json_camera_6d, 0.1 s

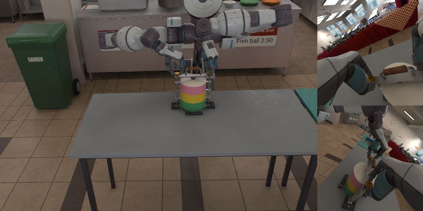R 102 -189 1757, 15 85 51, 97 -3 -23, 10, tips 21 37 152, 23 82 154, 9 54 86. L 289 -195 1753, 7 87 48, -35 -43 83, 10, tips 22 -37 153, 23 -81 154, 9 -53 86. Camera 1001, -4 -85 -53
{"right": {"position": [0.102, -0.189, 1.757], "rotation": [0.179, -0.530, 0.829, 0.973, -0.029, -0.229], "gripper": 0.010, "thumb": [0.021, 0.037, 0.152], "index": [0.023, 0.082, 0.154], "middle": [0.009, 0.054, 0.086]}, "left": {"position": [0.289, -0.195, 1.753], "rotation": [-0.933, 0.230, -0.277, -0.353, -0.432, 0.830], "gripper": 0.010, "thumb": [0.022, -0.037, 0.153], "index": [0.023, -0.081, 0.154], "middle": [0.009, -0.053, 0.086]}}

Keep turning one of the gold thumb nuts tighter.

{"right": {"position": [0.103, -0.190, 1.758], "rotation": [0.510, -0.471, 0.720, 0.850, 0.145, -0.507], "gripper": 0.000, "thumb": [0.023, 0.050, 0.149], "index": [0.025, 0.070, 0.151], "middle": [0.009, 0.054, 0.083]}, "left": {"position": [0.290, -0.195, 1.752], "rotation": [-0.999, 0.038, 0.011, -0.008, -0.465, 0.885], "gripper": 0.000, "thumb": [0.023, -0.052, 0.148], "index": [0.025, -0.066, 0.150], "middle": [0.009, -0.053, 0.084]}}
